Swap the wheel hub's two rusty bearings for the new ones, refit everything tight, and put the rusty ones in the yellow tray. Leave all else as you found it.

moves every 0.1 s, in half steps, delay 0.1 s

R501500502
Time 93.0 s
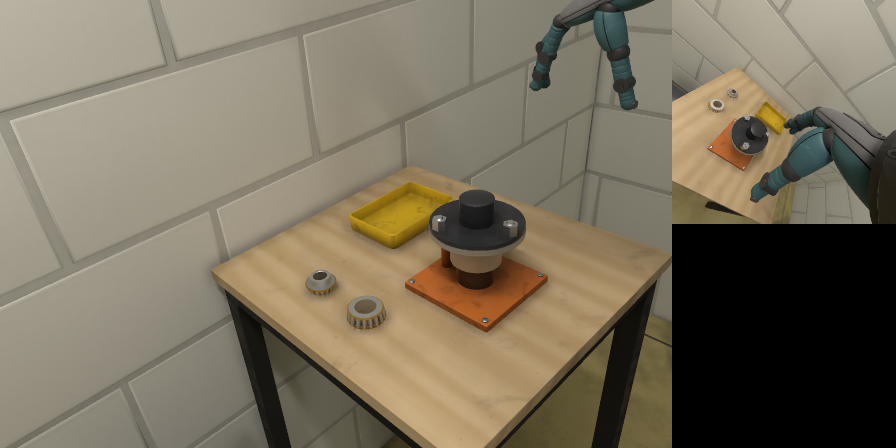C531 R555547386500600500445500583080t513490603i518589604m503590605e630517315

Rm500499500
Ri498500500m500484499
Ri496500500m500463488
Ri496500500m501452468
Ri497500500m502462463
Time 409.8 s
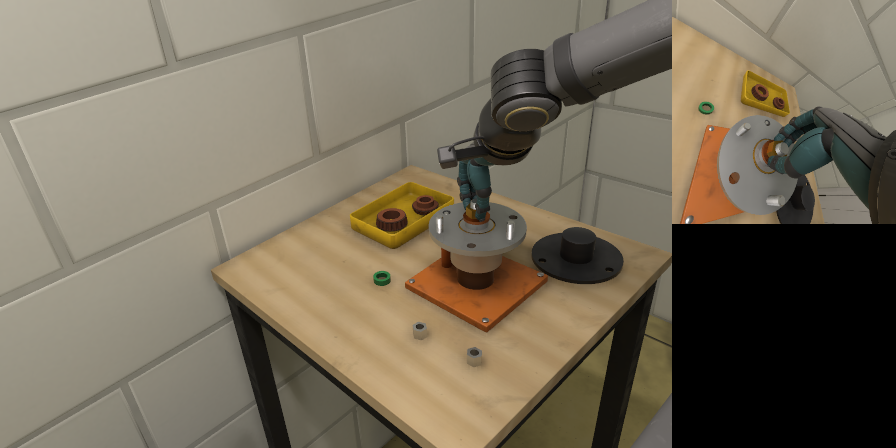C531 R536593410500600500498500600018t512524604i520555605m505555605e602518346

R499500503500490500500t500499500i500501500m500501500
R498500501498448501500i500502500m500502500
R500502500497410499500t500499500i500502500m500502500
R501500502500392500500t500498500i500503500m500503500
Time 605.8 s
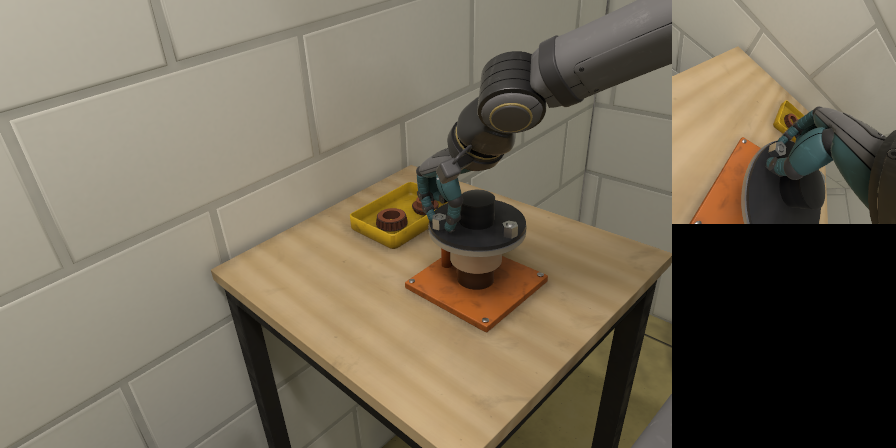C531 R523594408501600499434501575013t512522604i513558605m505537559e601518348

R499498506501414502500m500500502
R499498506501414502500i500499500m500500503
R498498504501432502500t500504500i500495500
R497496502501458502500
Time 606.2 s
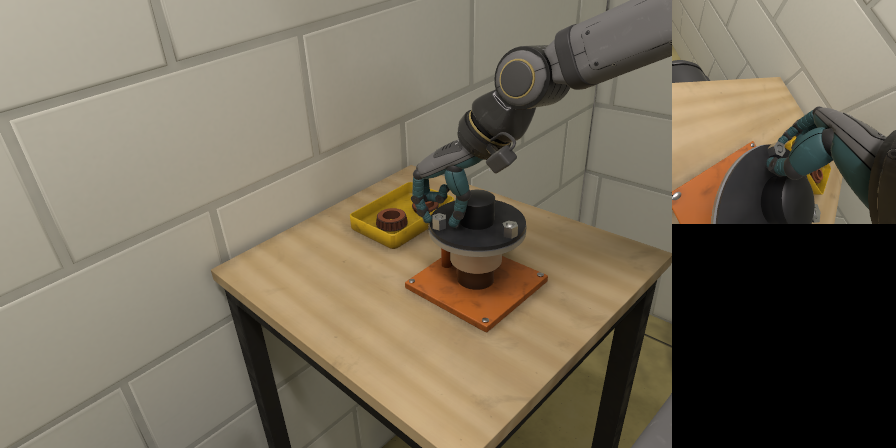C531 R523594409501600500408501540010t512523604i513555606m505536562e600518350

Ri500494500
Rt500503500i500494500
Rt500503501i500498500
Rt501503499i501494498
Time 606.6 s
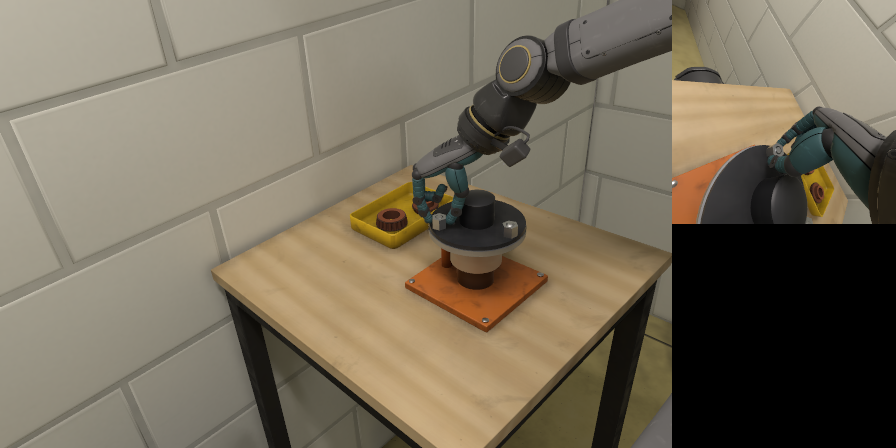C531 R523593408500600500407500536007t512525605i513553606m505537562e600518350

Rt501510497i502488496m500500498
Rt502516494i503482493m500500497
Rt502516494
Rt502517494i503482493m500500497
R500500500500508500500
R503500501500532500500m500500497
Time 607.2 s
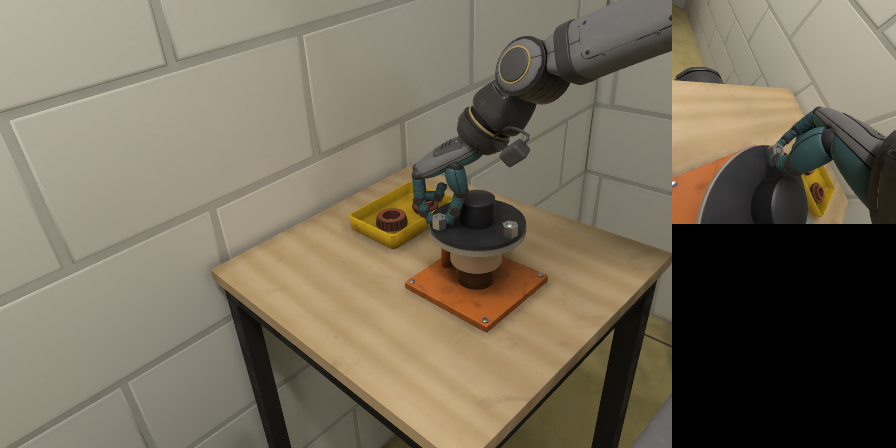C531 R523594408500600500407500536004t512527604i513551605m505537558e600518350

R503500501500558500500
R502500499500574500500
R502500499500582500500m500500498
R502500499500590500500
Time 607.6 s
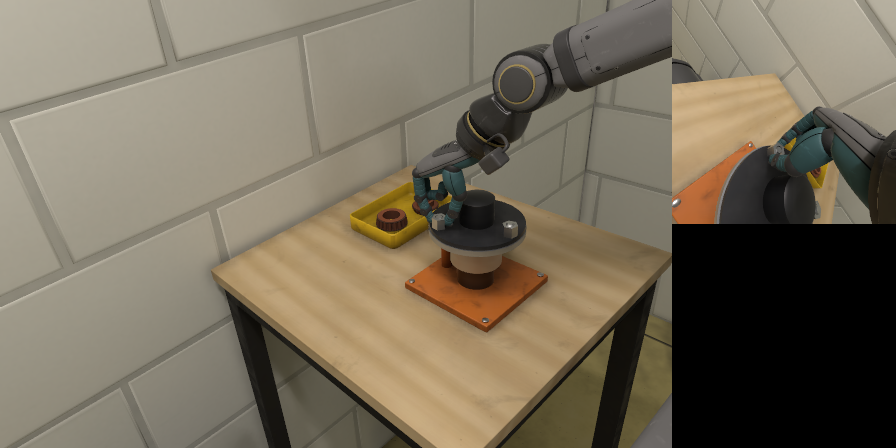C531 R523594408501600499426501567004t512527604i513551606m505537556e602518348

R502500499500598500500
R502500499503612501500t503515495m500500498
R502500499503626501500
R502500499503638501500
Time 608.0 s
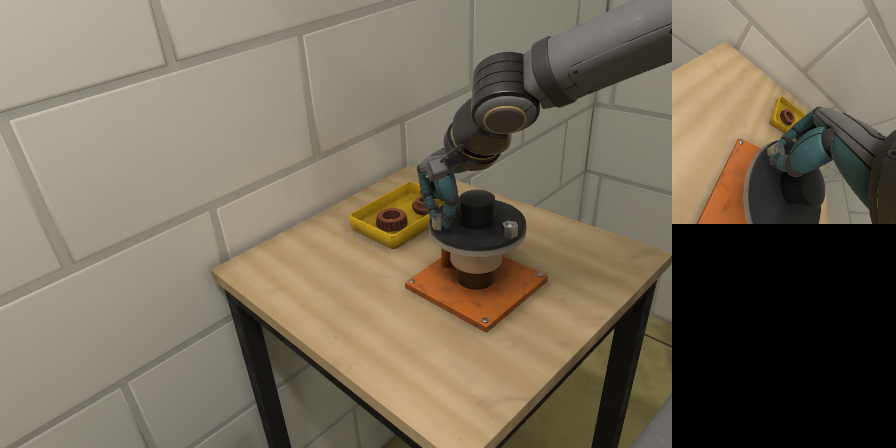C531 R523594408500600499477501597004t512528604i513552606m505537554e596519349

R499500498502644499500
R499500498502648499500e379544513
R499500498501644497500
R499500496501608497500
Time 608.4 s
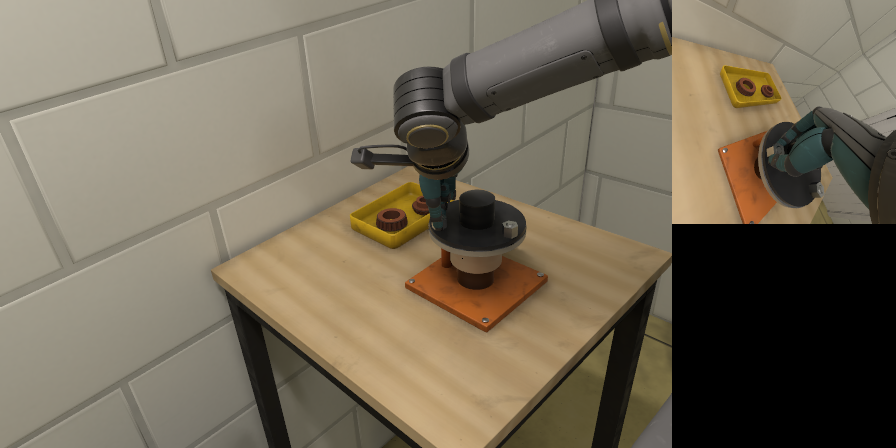C531 R523594408499600500564500577004t512527604i513551606m505537554e578524351

R501500497499562498500t503514495i503484494m500501499
R501500497500524500500t501506498i501493498
R499500498500504500500t500499500i500501500m500499500
R500500500500464500500t499499500m500499501
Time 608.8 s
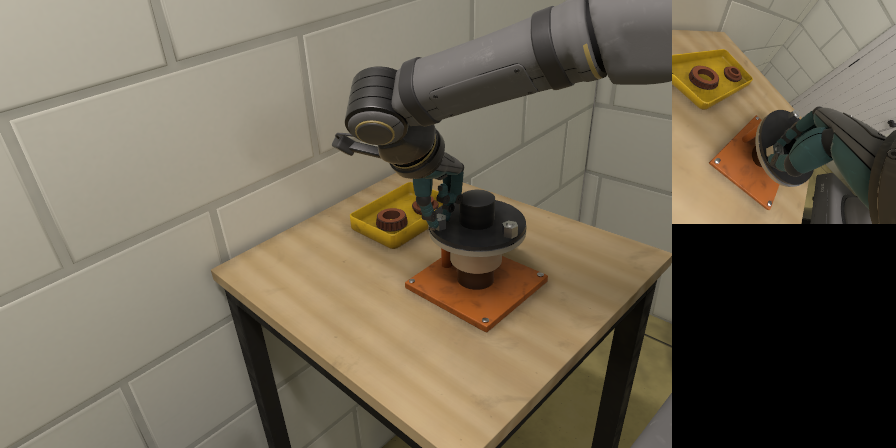C531 R523594408500600501576500565006t512526604i513553606m505537553e572528352

R500500500500418500500t499498500i499501500
R503498501498378501500t500497500i500501500
R503498501500360500500t500495500i500504499
R502498503500356500500t500496500i500505499m500500504
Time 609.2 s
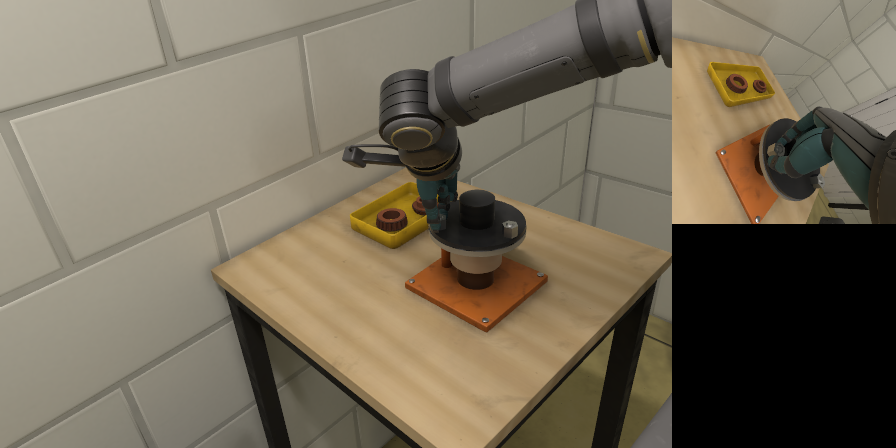C531 R523594408500600500520500598011t512523604i513556605m505537554e585522350

R501500502500356500500i500504499m500500503
R499500503500368500500t501499500i500501500m500500505
R499500503498380501500m500500505
R499498503501396502500m500500505
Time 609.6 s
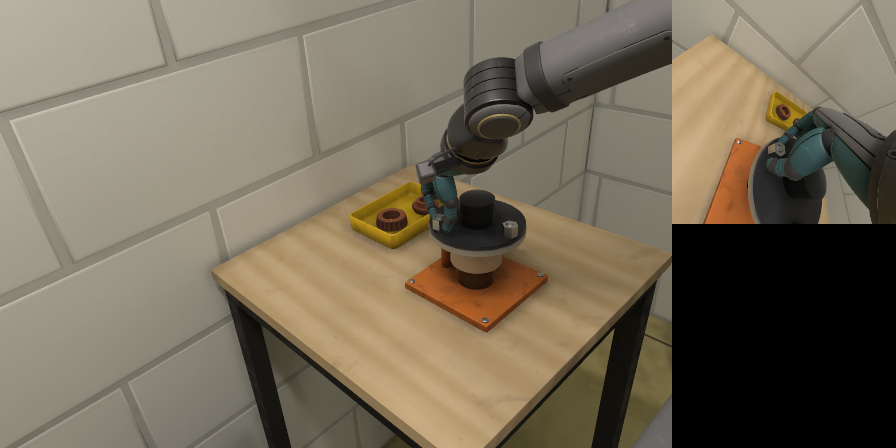C531 R523594408501600499447502585013t513521604i513558605m505536560e600518348

R501498504501406502500m500500503
R501498504501412502500m500500502
R499498506500412500500
R496496505501428502500t500504500i500495500
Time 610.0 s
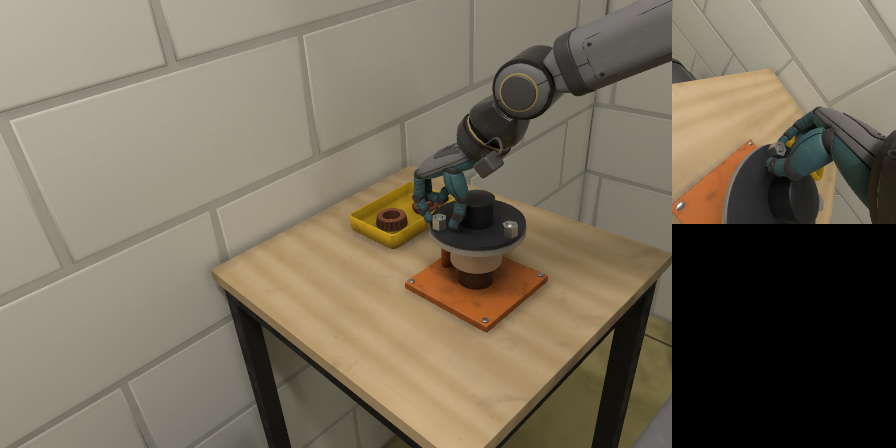C531 R524594408501600499413502549013t513521604i513558605m505536562e601518349

R497496502501454502500t500509500i501490500
Rt500503500i500496499
R499500498500492500500t500499501i500499500
R500502500500512500500t500502499i500495498
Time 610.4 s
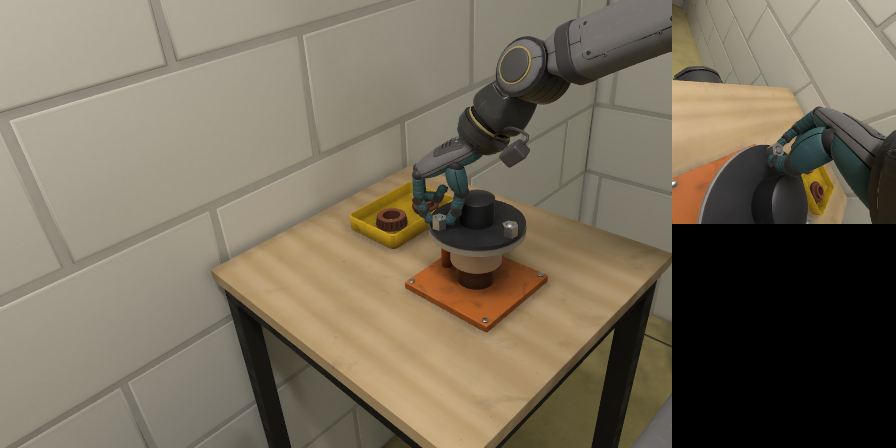C531 R523594408500600500407500536008t513525604i513554605m505536562e600518350

R500502500500540500500t501510497i502488497m500500498
R502500499500564500500t502516495i503482494m500500497
R502500499500578500500t502515495
R502500499500584500500i503482493m500500497
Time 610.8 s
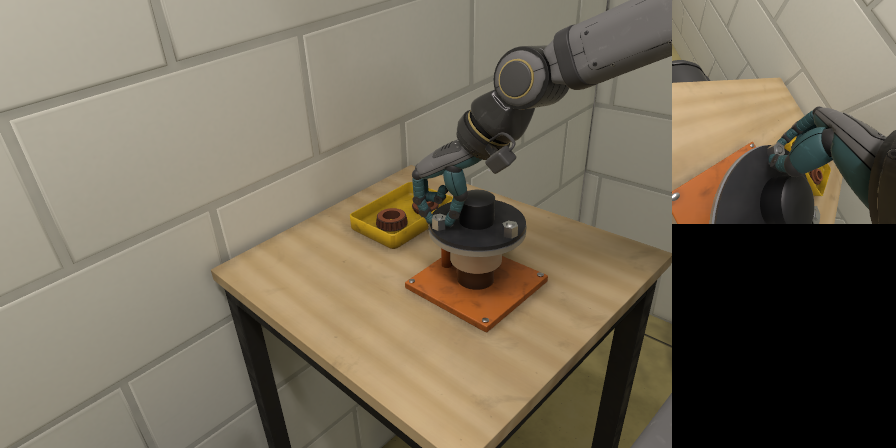C531 R523594408501600499424501565004t512527604i513552605m506536560e602518349

R500500500500590500500m500500497
R500498500501600502500
R500498500503616501500m500500497
R500498500503632501500
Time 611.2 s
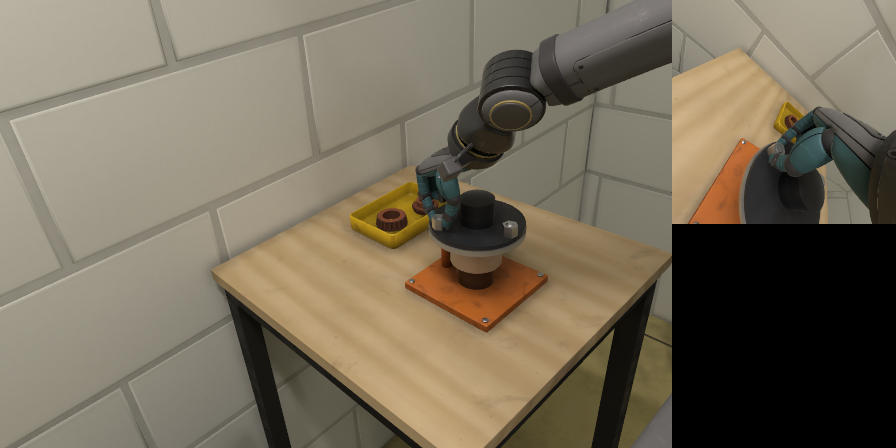C531 R523594408500600499473501596004t512527604i514552605m506537556e598518348

R500498500504642499500
R499498498502646499500m500500498
R499500498502646499500e379548513
R498500497502636499500
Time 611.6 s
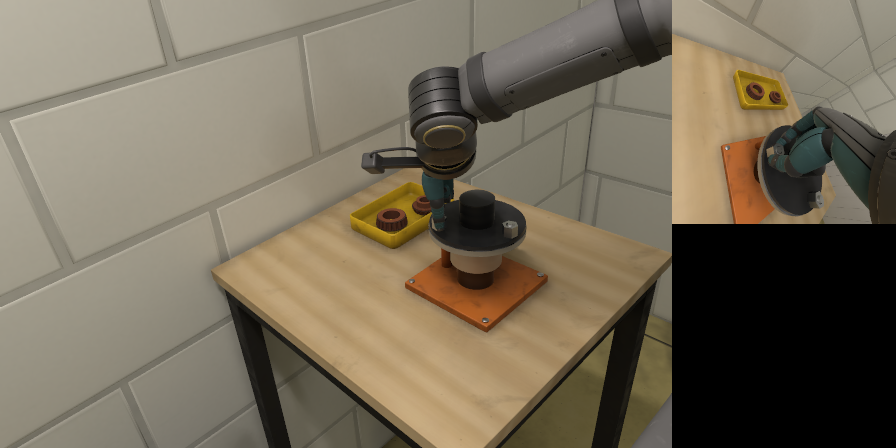C531 R523594408499600499553501585005t512526604i514551605m506537554e582523351

R498498497502594499500t503515495i502484494m500501498
R498498497502550499500t502511497i501488496m500501499
Rt501503499i501496499m500500501
R499498498499494498500t500499500i501500500m500499501
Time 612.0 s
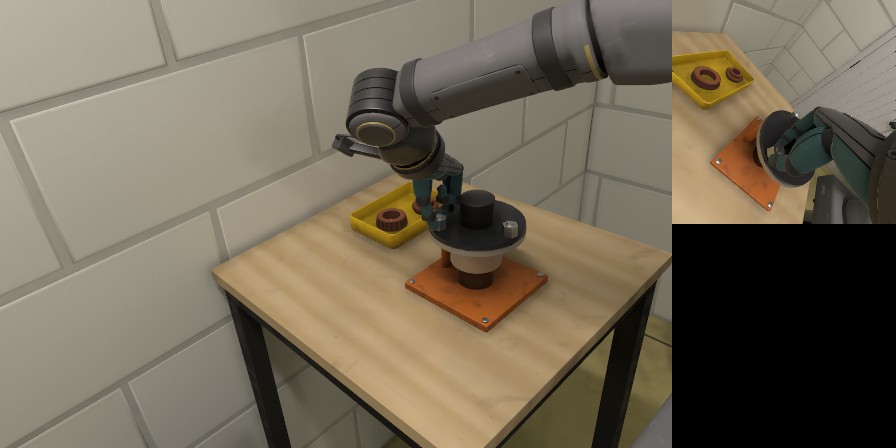C531 R523594408500600501576500565005t513527604i513552605m506537554e572528352

R500500500497450499500t500498500i501501500
R501500502498404501500t499497500i500501499
R504500502498372501500t500496500i500501499
R503498501500358500500i500501499
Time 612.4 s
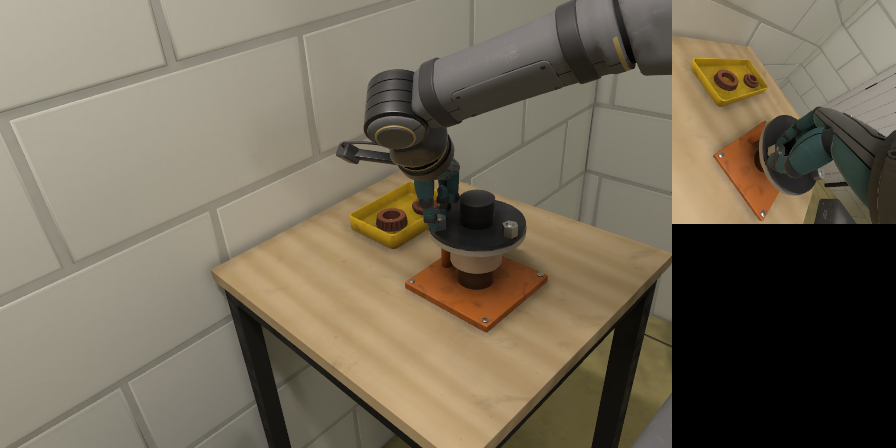C531 R523594408500600500543501590009t512524604i513554605m506536554e581523350

R501498502500356500500t500498500i500501500
R501498502501358502500i500501500
R500500500499370503500
R498498501499384503500i500501500m500500503
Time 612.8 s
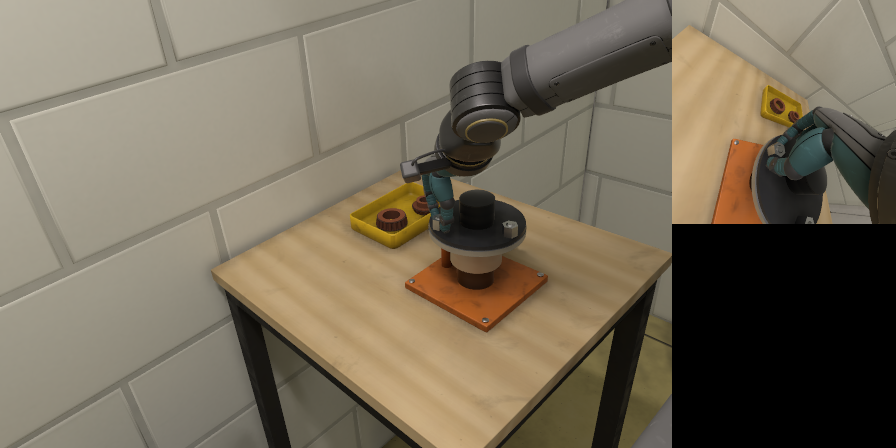C531 R523594408500600499456501590011t512522604i513556605m506536554e598518348

R498498504501400502500m500500505
R499496506501410502500
R502498506503414501500
R501498504501416502500t500499501i499501501m500500504
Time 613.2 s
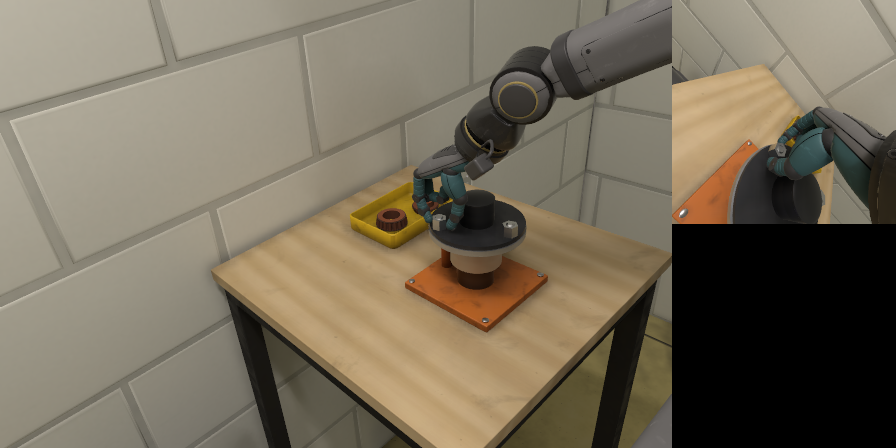C531 R523594408501600499417501556012t512522604i513557605m506536559e602518349

R498498504501434502500t500505501i499495501
Ri500494500
R496498501501484502500t501507499i501493498
R499500498t500503500i500497500
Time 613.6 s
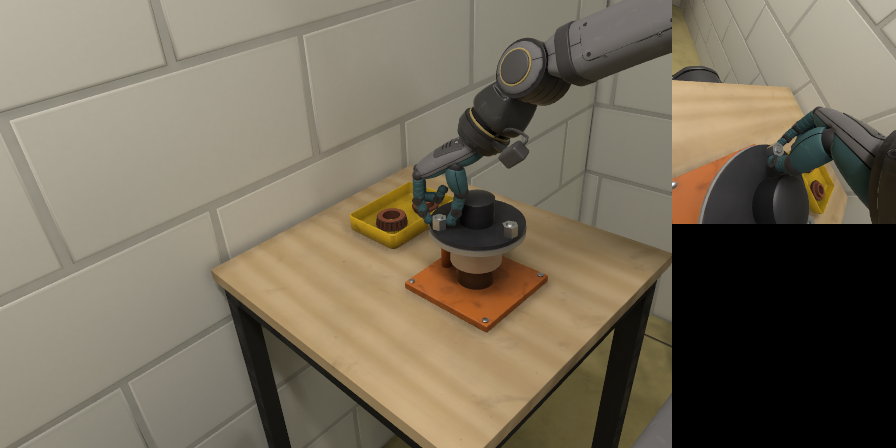C531 R523594409500600500407500536006t512526605i513553605m506536562e600518350

R500500500500498500500t501506498i501493498
Rt502512496i502487496m500500498
Rt502519494i503481493m500500497
Rt503518494
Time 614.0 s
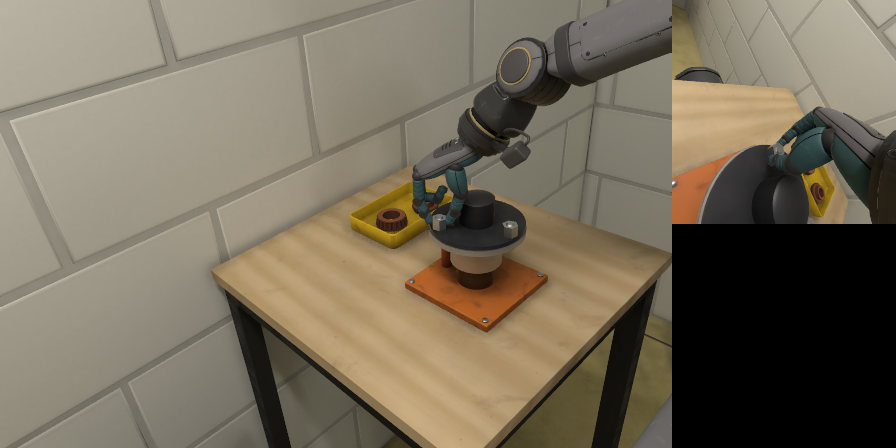C531 R523594408500600500406500535004t512527604i513551605m506536560e600518350

R500498500m500500497
Rm500500497
hold
R500500500500508500500
R503500501500532500500m500500497
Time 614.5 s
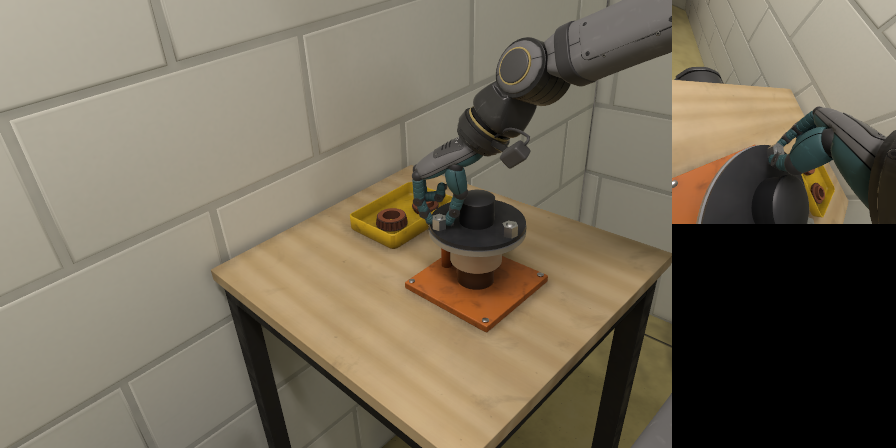C531 R523594408500600500407500536004t512527604i513551605m506536557e600518350

R502500499499558498500
R502500499500576500500
R500500500500582500500m500501498
R502500499501590502500
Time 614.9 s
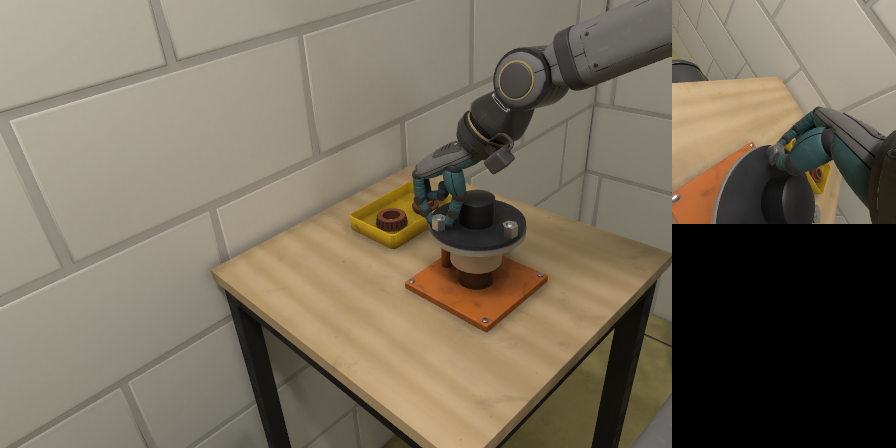C531 R523594408501600499426501567004t512528604i513552606m506537554e602518348

R500500500501596502500
R500500500503612501500
R500500500502628499500
R500500500502640499500
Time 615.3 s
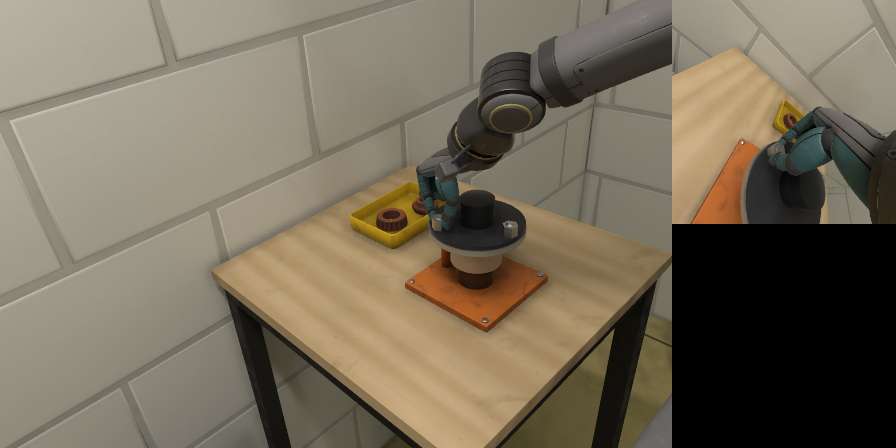C531 R523594408500600499477501597004t512528604i513552606m506538553e596519349

R499500498502644499500
R499500498502646499500e381542512
R499500498502644499500
R499500498502608499500
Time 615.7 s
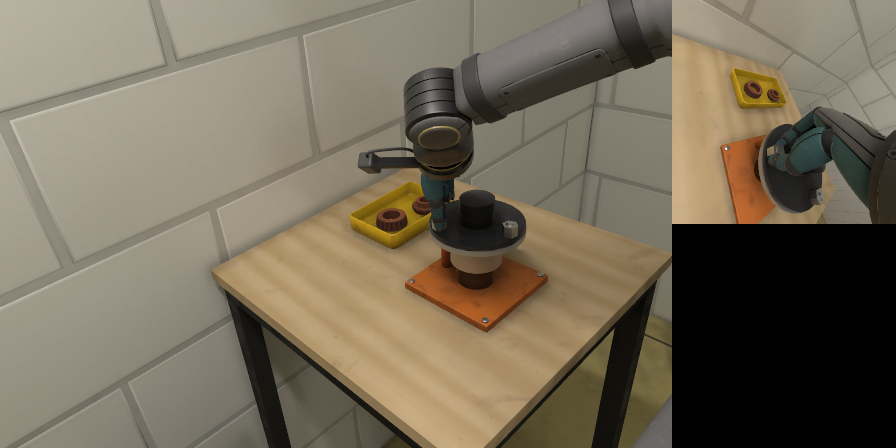C531 R523594408499600500556501583004t512527604i513552606m506538553e578524351

R499500498502562499500t503514495i503485494
Rt501506498i501493498
R499500498500504500500t500499500i500501500
R500500500498464501500
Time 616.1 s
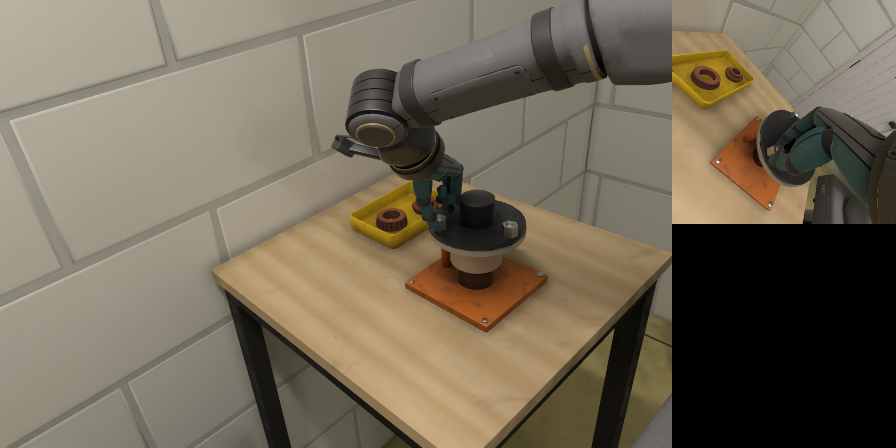C531 R523594408500600501576500565005t512527604i513553606m506538553e572528352

R501500502497418499500t500498500i500501500
R504498502497378499500t500497500i500501500
R502498503500362500500t500495500i500504499
R501498502500356500500t500495500i500504499m500499504
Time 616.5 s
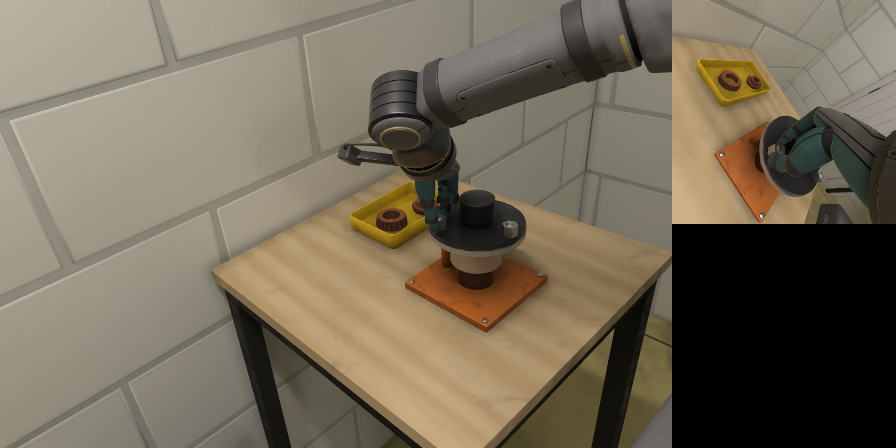C531 R523594408500600499530501596010t512524604i513556606m506538553e585522350

R501500502501358502500m500499506
R500500500500366500500t501499500i500501500m499499507
R501500502499380503500t501500500m499500505
R499498503501394502500m500500502
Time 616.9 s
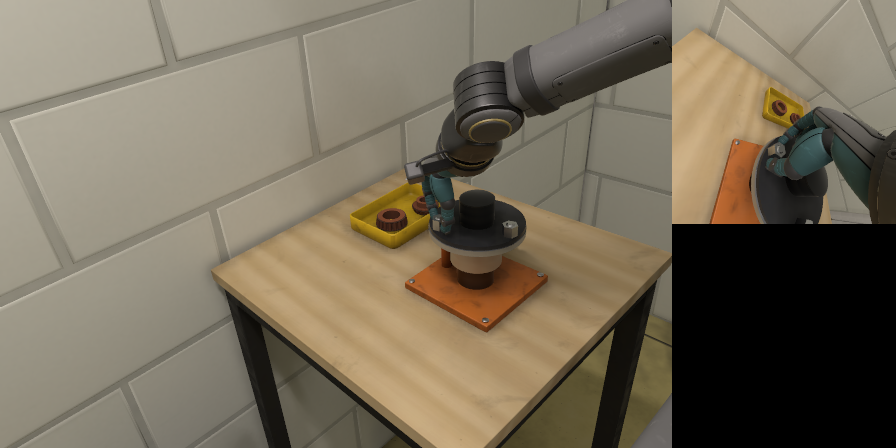C531 R523594408501600499461501592014t512521604i513558605m505536559e599518348

R499496506501406502500i500499500m500500502
R499498506501414502500
R499498506500416500500
R498498504501428502500t500504500i500496500
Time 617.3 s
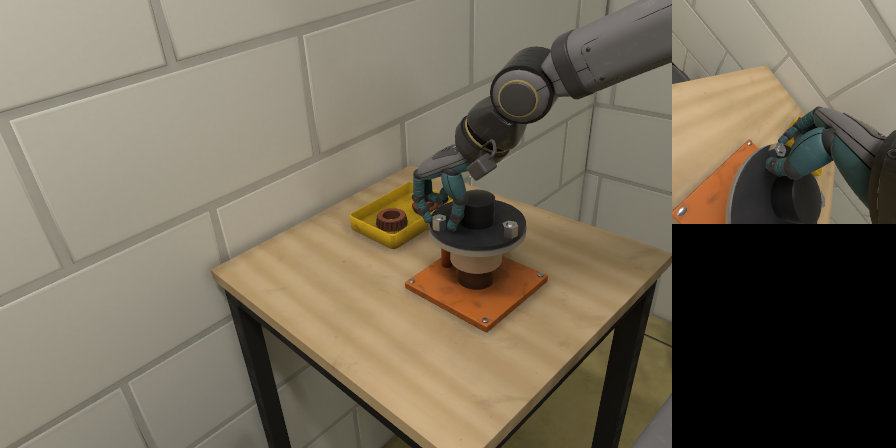C531 R523594408501600499419501559013t513521604i513558605m505536562e601518349

R497496502501452502500i501490500
Rt500504500i500494500
Rt500504500i500495500
R501502502500510500500t500502499i500497499
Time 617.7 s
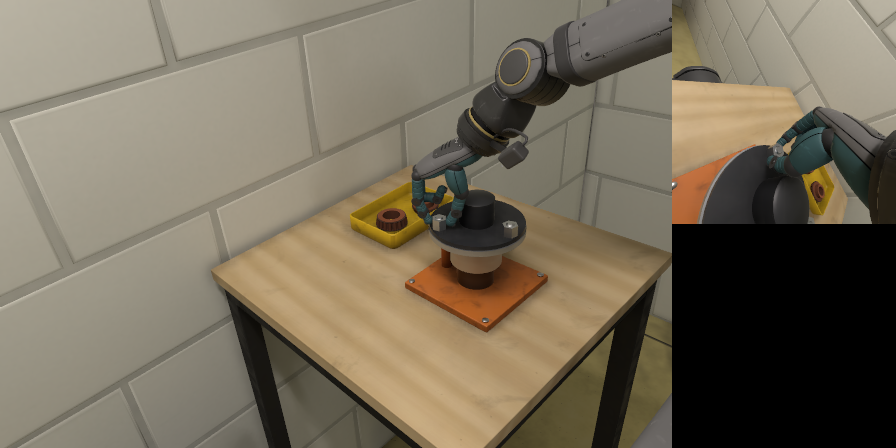C531 R523594408500600500407500536007t513524604i513552606m505536562e599518350

R503502501500538500500t501509498i502491497m500500499
R503502501500562500500t502515495i503484494m500500497
R502500499500576500500t502516495i503483493
R501500497500584500500t501515495i502482493m500500497
